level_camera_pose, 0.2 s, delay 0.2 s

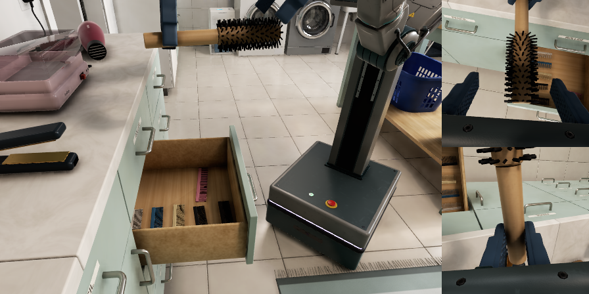R -77 108 449, 1 91 -40, 23 -40 -89, 20. L 80 69 478, -62 77 -13, -19 2 98, 84. Camera 1142, 0 56 83, 100 0 0
R481527362501591460523460411020 L520517369438577487481502598084

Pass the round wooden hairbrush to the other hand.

R482526360501591459520459411000 L513526368438577485477500597084
